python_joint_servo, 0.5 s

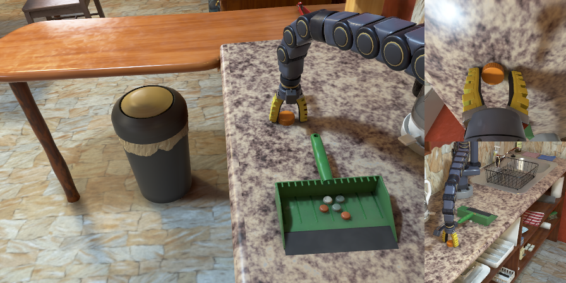R joints -2 31 11 3 1 25 30, 558 -139 16, 0 0 -100, -77 -64 0, 48. Camera 124 507 635, 55 -50 -67, -72 -69 -8
arm.servo_j([-0.043, 0.547, 0.196, 0.055, 0.026, 0.429, 0.518])
arm.gripper.move(0.048)

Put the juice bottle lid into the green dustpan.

arm.servo_j([-0.046, 0.549, 0.194, 0.053, 0.031, 0.428, 0.521])
arm.gripper.move(0.027)
